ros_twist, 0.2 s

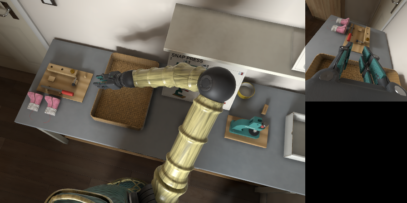R 718 -96 215, 40 70 -59, 87 -50 0, 30. Base. Camera 121 -209 1370, 34 -10 -94, -26 -97 1

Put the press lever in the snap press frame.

twist: {linear: {x: 0.000, y: 0.000, z: 0.000}, angular: {x: 0.00, y: 0.00, z: 0.00}}
gripper: {position: 0.030}
cmd_vel: {linear: {x: 0.000, y: 0.000}, angular: {z: 0.33}}
